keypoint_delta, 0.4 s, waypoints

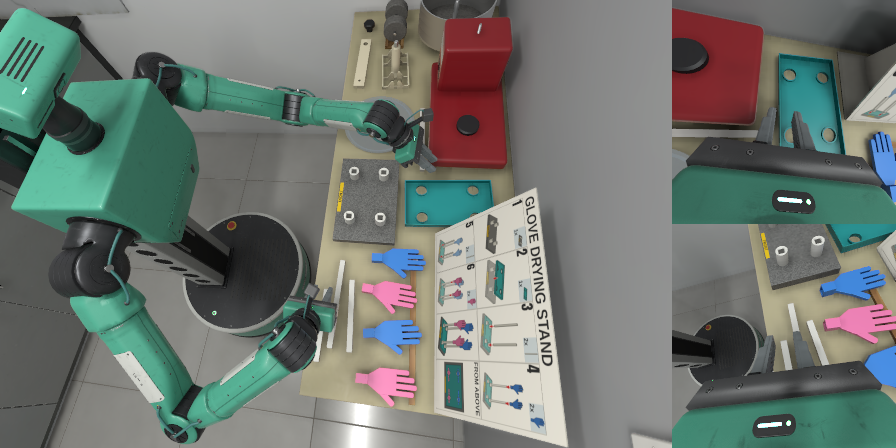R -144 835 183, 14 73 67, 98 -1 -20, 27. L 157 841 534, 65 74 -20, -23 -6 -97, 24. Base. Camera 1739, -12 91 40, 99 13 0

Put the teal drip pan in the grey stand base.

R533548540487518477488519482 L546541471502514536489508539 B500500500
